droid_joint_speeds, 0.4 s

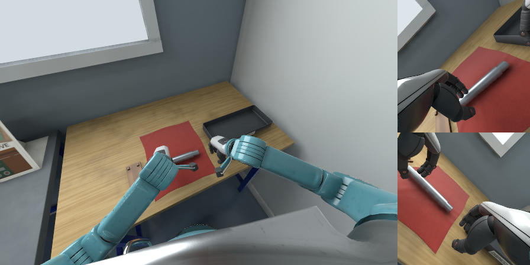R joints 22 39 -47 133 12 -83 48, 383 -141 906, 3 1 -100, 97 23 3, 34, tips 15 22 124, 21 71 125, 4 71 125. L joints 19 8 -51 121 -19 -105 56, 382 54 904, 2 0 -100, -98 -20 -2, 33, tips 15 -22 124, 21 -70 125, 4 -71 125. Torso joints 359. Base. Head -12 52. Camera 125 -15 1409, 61 -12 -78, -20 -98 0

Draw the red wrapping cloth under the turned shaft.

[-0.06, -0.21, -0.17, -0.14, -0.22, -0.03, 0.04, 0.64, 0.000, 0.000, 0.000, 0.000, 0.000, 0.000, 0.000, 0.000, 0.000, -0.42, 0.38, -0.02, 0.41, -0.10, 0.08, 0.11, 0.64, 0.000, 0.000, 0.000, 0.000, 0.000, 0.000, 0.000, 0.000, 0.000, 0.000, 0.000, 0.000, 0.000, 0.00, 0.00]
